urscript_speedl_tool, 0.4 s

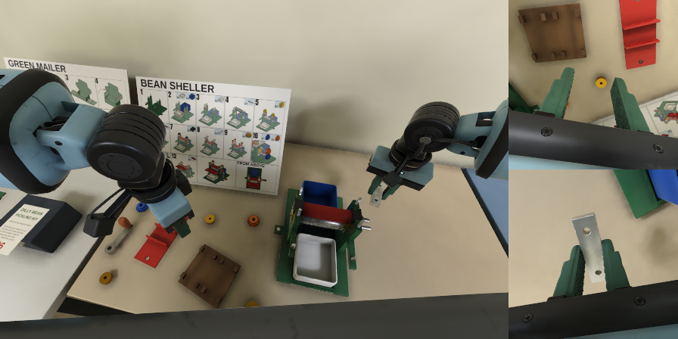R 317 451 299, 0 100 0, -86 0 51, 21. L -151 383 185, -2 100 0, -67 -2 74, 43. Base. Head -3 50. Camera 1345, 0 77 64, 100 0 0

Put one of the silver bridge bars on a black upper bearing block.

speedl(in_tool([0.129, 0.043, -0.165, 0.00, 0.00, -0.25]), a=5) # right
rq_move(252) # right
speedl(in_tool([0.000, 0.000, 0.000, 0.00, 0.00, 0.00]), a=5) # left
rq_move(155) # left
set_base([0.000, 0.000, 0.000])
set_head([0.00, 0.00])
